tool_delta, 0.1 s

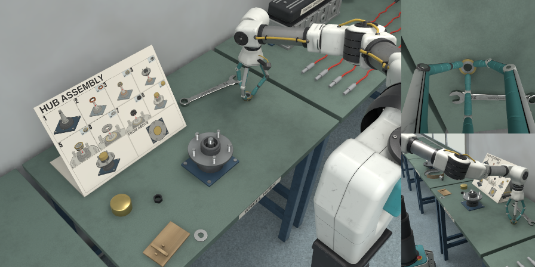R 169 1013 1184, 0 100 0, -100 0 -10, 28, tips 0 -20 198, 18 10 199, -18 10 199. Base. Camera 1043, 0 72 70, 100 0 0

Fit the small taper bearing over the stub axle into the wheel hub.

R529517472500500500485t500509497i486493495m514492495 B500500500
